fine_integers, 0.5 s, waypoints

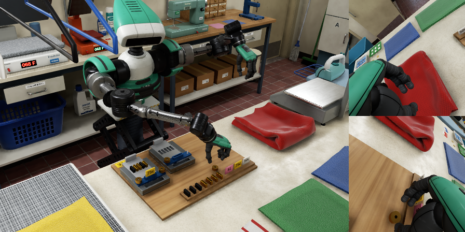R 662 -70 70, -2 0 -100, 20 98 0, 38, tips 14 20 125, 24 73 126, 6 73 125, -10 40 66, -22 40 59. L 482 304 264, 1 0 -100, -100 0 -1, 24, tips 15 -28 124, 24 -66 125, 7 -66 125, -10 -40 66, -22 -39 60. Base. Camera 1347 -924 870, -64 59 -49, 67 74 2
66155,-6984,7007,-3187,-31082,44,3811,1442,2002,12466,2372,7307,12564,634,7319,12514,-1020,4016,6616,-2177,3959,5939,48182,30401,26391,-22169,22151,-93,2358,1505,-2763,12426,2396,-6609,12530,671,-6634,12532,-1012,-3993,6618,-2157,-3872,5974,0,0,0

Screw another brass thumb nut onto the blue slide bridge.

66397,-6889,2948,-3207,-31083,50,3569,1542,2202,12466,2372,7207,12564,634,7219,12514,-1026,4015,6626,-2154,3961,5946,48166,30373,26405,-22168,22148,-92,2361,1499,-2717,12428,2363,-6666,12534,673,-6637,12534,-1018,-3989,6607,-2130,-3869,5983,14,-3,-2
